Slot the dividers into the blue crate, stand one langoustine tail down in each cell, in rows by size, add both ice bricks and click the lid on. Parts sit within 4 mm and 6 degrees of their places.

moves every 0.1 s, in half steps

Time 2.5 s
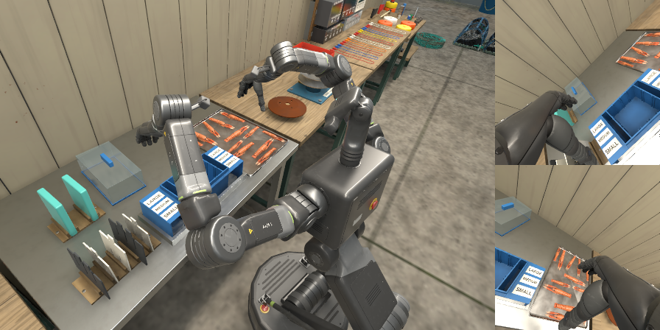C543 R514639481500600500432500573096t515488623i521606624m504606625r487607622l472604602e592617507 L450642410500600500568500427096t515512623i521394624m504394625r487393622l472396602e494633331

R503498501 L503498501
R504492500 L504492500
R505478497e501482493 L505478497e508478494
R507462496501500502500e504466491 L507460496501500502500e513454491
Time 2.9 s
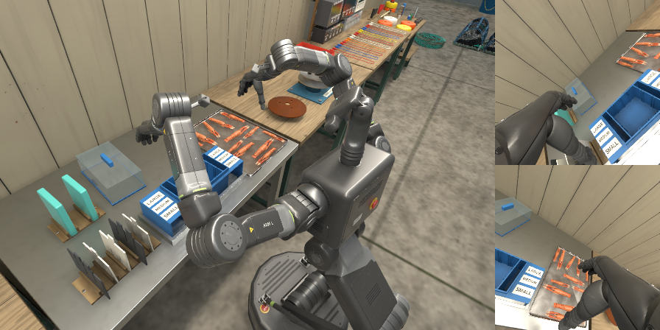C543 R514636480500600500432500573096t515488623i521606624m504606625r487607622l472604602e592616507 L450639410500600500568500427096t515512623i521394624m504394625r487393622l472396602e495632331

R507446496e507452487 L507444496e516436492
R506442499e503452485 L506442499e514434497
R503444501e503452485 L503444501e511438499
R499452503e503454487 L499450503e510442497
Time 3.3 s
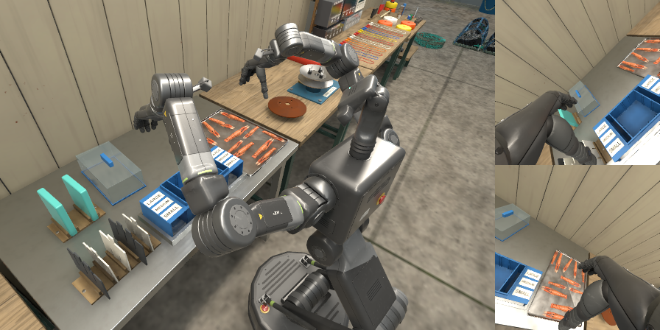C543 R515624480500600500432500573096t515488623i521606624m504606625r487607622l472604602e593606504 L451627409500600500568501427096t515512623i521394624m504394625r487393622l472396602e498618330

R499458503e503456489 L499456503e508446498
R499460503e503458492 L499460503e505450497
R502458504e503458492 L502458504e505450497
R502458504e501458493 L502456504e504450500
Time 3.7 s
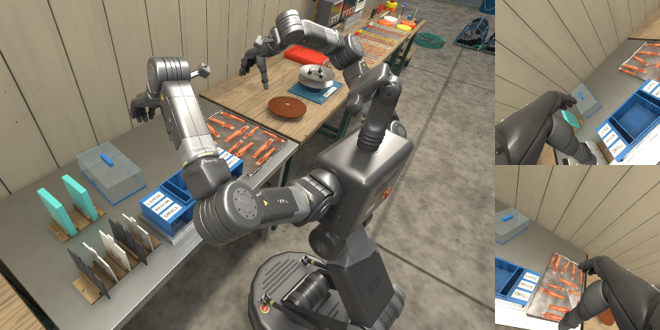C543 R514616480500600500432500573096t515488623i521606624m504606625r487607622l472604602e594597503 L451619409500600500568501427096t515512623i521394624m504394625r487393622l472396602e500607330

R502466504e500462496 L502464504e502456499
R500480504e500472500 L499478503e500468496
R500494504499500498500 L499494503499500498500e498486496
R501500502
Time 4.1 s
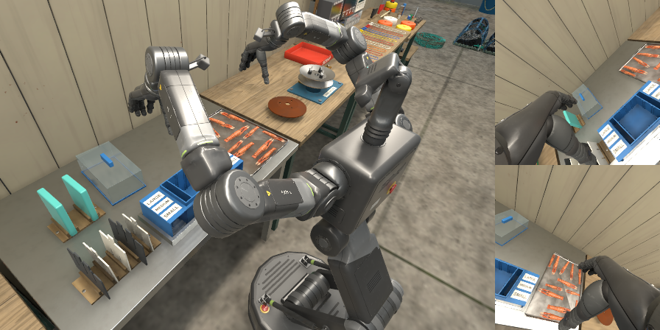C543 R514613481501600500432500573096t515488623i521606624m504606625r487607622l472604602e595591503 L450616410500600500568500427096t515512623i521394624m504394625r487393622l472396602e500600330

L503498501500500500500
L503494501
hold
hold
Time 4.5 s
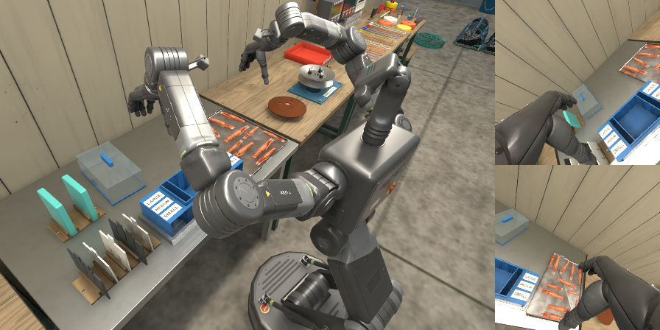C543 R514613480501600500432500573096t515488623i521606624m504606625r487607622l472604602e594592503 L450616410500600500568500427096t515512623i521394624m504394625r487393622l472396602e500600330

B498505496
B494514490
B489524482
B485533476
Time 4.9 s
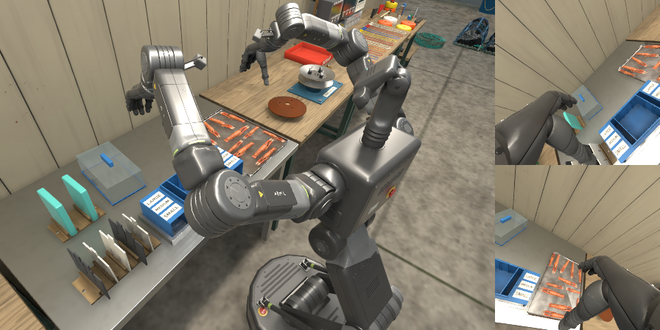C543 R514613478500600499434501576096t515488623i521606624m504606625r487607622l472604602e594592497 L448615410500600500566500425096t515512623i521394624m504394625r487393622l472396602e496600327

B481541470
B479548465
B477553461
B477555459
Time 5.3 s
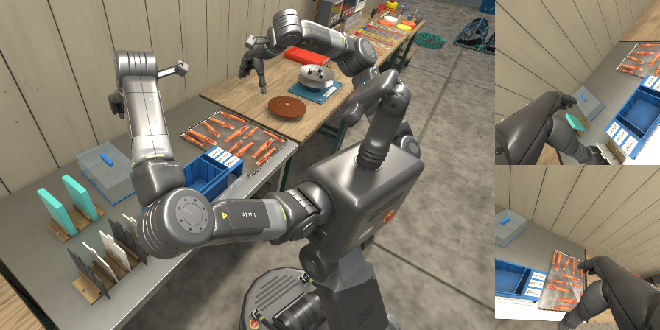C543 R512613464501600500443500582096t515488623i521606624m504606625r487607622l472604602e594592478 L439616403500600500557500418096t515512623i521394624m504394625r487393622l472396602e479600318

B477555459
B477556459
B478552461
L504498503 B480547465
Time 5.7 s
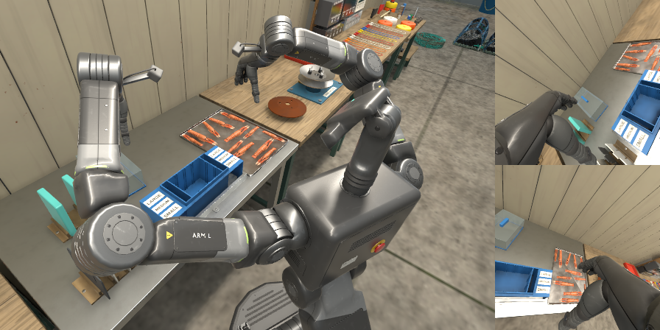C543 R508613451501600500453500588096t515488623i521606624m504606625r487607622l472604602e592592455 L428616399500600500547500412096t515512623i521394624m504394625r487393622l472396602e458600310

B482540470
B485533475
B489524481
B493515489
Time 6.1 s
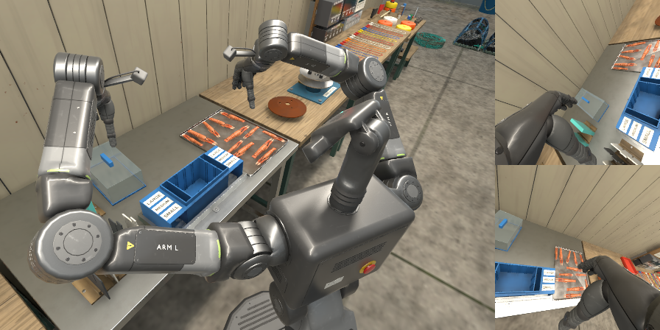C543 R506613444501600500459500591096t515488623i521606624m504606625r487607622l472604602e590592441 L422616398500600500541500409096t515512623i521394624m504394625r487393622l472396602e445600307

hold
hold
hold
hold
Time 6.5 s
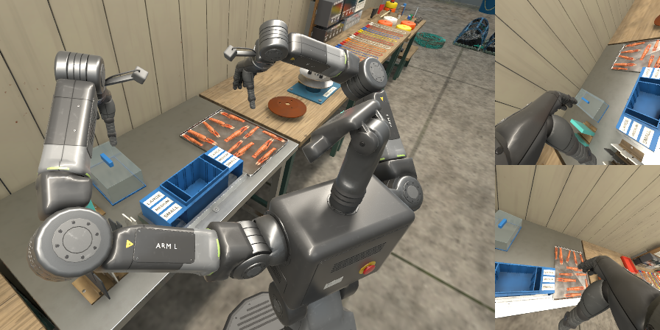C543 R506613445500600500459500591096t515488623i521606624m504606625r487607622l472604602e589592440 L423615399500600500541500409096t515512623i521394624m504394625r487393622l472396602e443600306

hold
hold
hold
hold
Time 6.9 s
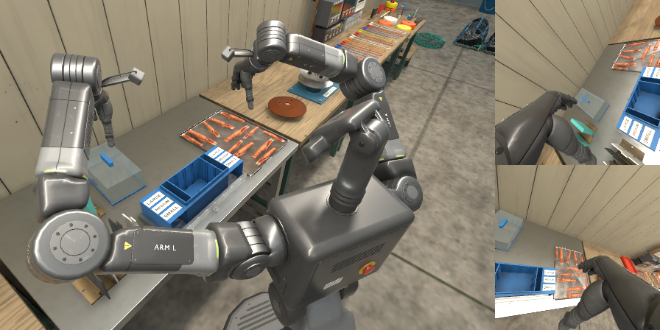C543 R505613444501600500459500591096t515488623i521606624m504606625r487607622l472604602e588592439 L422616398500600500541500409096t515512623i521394624m504394625r487393622l472396602e443600306

hold
hold
hold
Lm500503500
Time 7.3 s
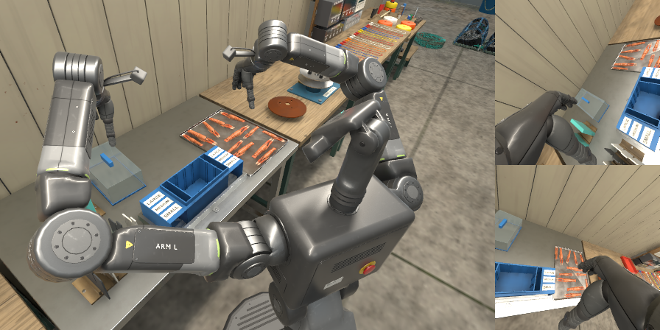C543 R506613444501600500459500591096t515488623i521606624m504606625r487607622l472604602e589592439 L422616398500600500541500409096t515512623i521394624m504394625r487393622l472396602e443600306

Li498500500m500520498r500513502l500503502
Li496500500m500547483r501546492l502524507
Li495500500m502556459r502561468l506556494
Lm502540454r502550450l507561465
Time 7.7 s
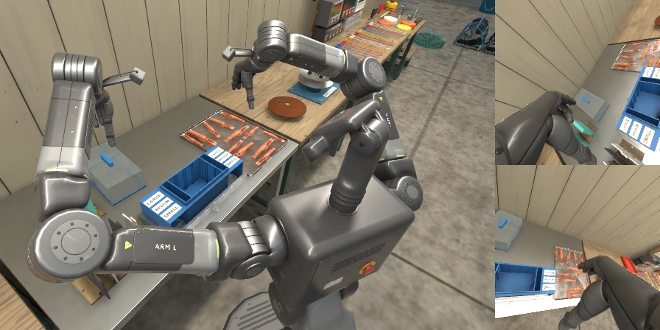C543 R506613444501600500459500591096t515488623i521606624m504606625r487607622l472604602e589592439 L422616398500600500541500409075t515512623i517395624m505449598r488449603l476438605e443600306

Li498500500m502516467r501521456l504539454
Lr501505475l502510464
Lm500500496l500500488
Lr501500496l501500497
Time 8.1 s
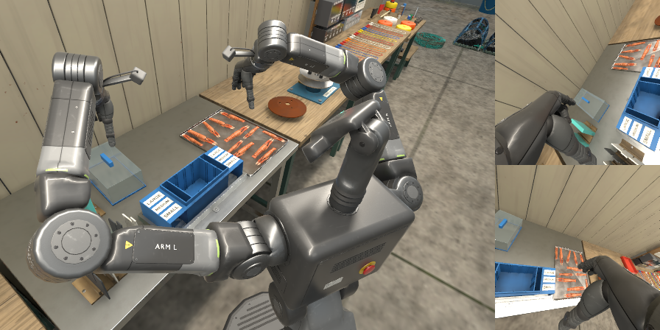C543 R506613444501600500459500591096t515488623i521606624m504606625r487607622l472604602e589592439 L422616398500600500541500409072t515512623i516395624m506456575r490460567l479462563e443600306

Rm500497500 Lm500500499l501500498
Ri498500500m500480498r500487501l500497502
Ri496500500m501453483r500460494l502476507
Ri495500500m502444459r502439468l506444494
Rm502460454r503449451l507439465 Ll500499499
